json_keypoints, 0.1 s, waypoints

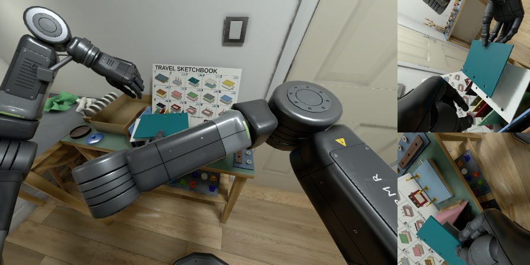R 449 141 979, 99 17 -2, 0 -13 -99, 0, tips 16 39 124, 22 53 126, 4 52 124, -12 49 122, -28 50 109. L 582 257 1039, 42 -6 -91, 14 99 0, 1, tips 15 -35 125, 16 -58 126, 7 -44 74, -10 -41 66, -22 -39 60. Base. Head 4 33. Camera 173 9 1258, 73 6 -68, 7 -100 -1
{"right": {"points": [331.2, 121.2, 981.4, 449.4, 142.7, 988.9, 449.5, 140.2, 969.1], "thumb": [15.8, 39.4, 123.7], "index": [21.8, 53.1, 125.7], "middle": [3.7, 51.7, 124.0], "ring": [-12.1, 48.8, 121.8], "little": [-27.8, 49.8, 109.4]}, "left": {"points": [531.9, 264.9, 1148.3, 583.3, 267.9, 1039.4, 580.3, 247.0, 1039.4], "thumb": [15.4, -34.9, 124.8], "index": [15.7, -58.3, 125.7], "middle": [6.6, -43.7, 73.8], "ring": [-9.9, -40.7, 65.6], "little": [-21.6, -38.7, 59.5]}, "base": [0.0, 0.0, 0.000], "head": [0.068, 0.571]}

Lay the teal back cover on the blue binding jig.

{"right": {"points": [317.7, 80.0, 989.0, 437.8, 88.7, 992.5, 436.9, 85.9, 972.7], "thumb": [17.3, 57.3, 116.5], "index": [20.3, 41.4, 120.8], "middle": [3.9, 50.3, 122.7], "ring": [-12.0, 46.2, 120.2], "little": [-27.6, 50.5, 109.3]}, "left": {"points": [532.6, 265.4, 1148.3, 583.8, 267.6, 1039.2, 580.6, 245.7, 1039.5], "thumb": [15.8, -35.5, 124.8], "index": [15.5, -58.2, 125.7], "middle": [6.6, -43.9, 73.4], "ring": [-10.0, -40.5, 64.7], "little": [-21.4, -38.7, 59.6]}, "base": [0.0, 0.5, 0.001], "head": [0.058, 0.566]}
